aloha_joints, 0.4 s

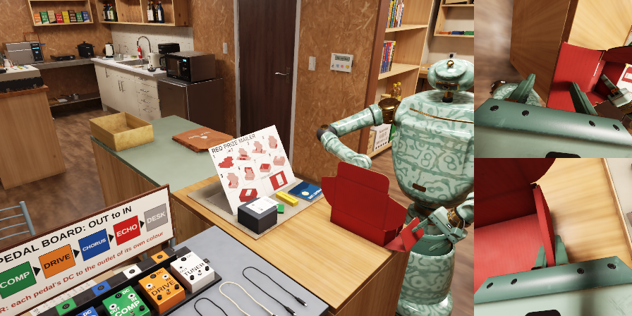R joints 75 37 -88 112 64 -90 102, 525 -125 24, 51 6 -86, 9 -100 -1, 9. L joints 58 59 -60 112 101 -69 71, 485 194 59, 22 -53 -82, 8 -83 55, 69. Torso joints 287. Base. Camera 1557 582 814, -53 -74 -42, -81 59 -2
[1.010, 1.030, -1.050, 1.954, 1.763, -1.199, 1.239, 0.63, 1.311, 0.648, -1.536, 1.952, 1.125, -1.570, 1.775, 0.08, 0.287, 0.000, 0.000, 0.000]

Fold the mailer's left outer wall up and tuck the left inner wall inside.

[0.910, 0.975, -0.981, 1.921, 1.835, -0.984, 1.074, 0.63, 1.293, 0.649, -1.543, 1.954, 1.076, -1.557, 1.788, 0.00, 0.287, 0.000, 0.000, 0.000]
